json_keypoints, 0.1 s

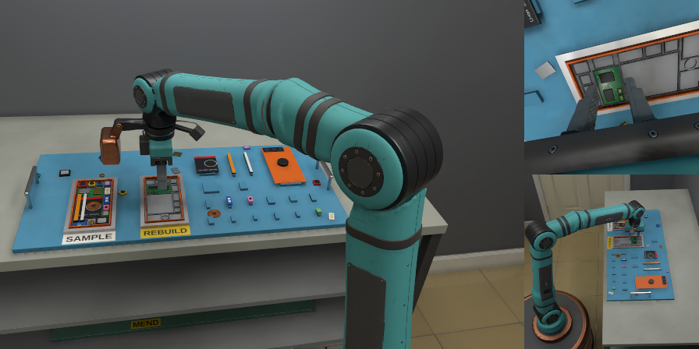R 579 377 46, 0 0 -100, -100 -6 0, 35. Camera -384 334 710, 82 -17 -55, -15 -99 8
{"arm": {"points": [578.8, 376.8, 166.2, 606.4, 378.3, 46.2, 551.1, 375.0, 46.2]}}

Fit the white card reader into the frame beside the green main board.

{"arm": {"points": [562.8, 323.2, 176.2, 589.5, 323.5, 56.2, 535.7, 322.5, 56.3]}}
